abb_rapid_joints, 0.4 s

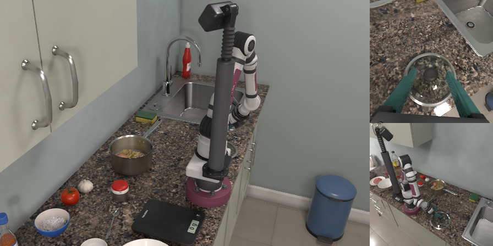R joints 113 18 143 63 43 20, 27 -295 113, 50 -31 -81, -54 -84 -1, 64. Camera -249 1157 949, 26 -84 -48, -95 -32 4
MoveAbsJ [113.3,18.2,143.5,62.6,43.5,20.3], vmax, fine, tool0;
g_MoveTo 63.6;

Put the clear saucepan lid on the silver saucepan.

MoveAbsJ [112.0,23.7,143.4,71.6,41.4,11.8], vmax, fine, tool0;
